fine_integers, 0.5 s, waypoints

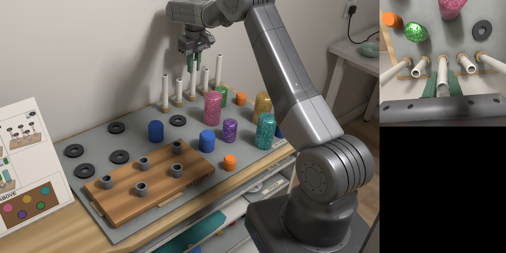R 751 70 143, 0 0 -100, -35 94 0, 20. Base. Camera -401 497 839, 74 -27 -62, -32 -95 3
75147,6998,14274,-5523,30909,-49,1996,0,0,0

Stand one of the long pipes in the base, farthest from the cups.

72524,9661,24200,-5523,30904,-44,101,13,-16,0
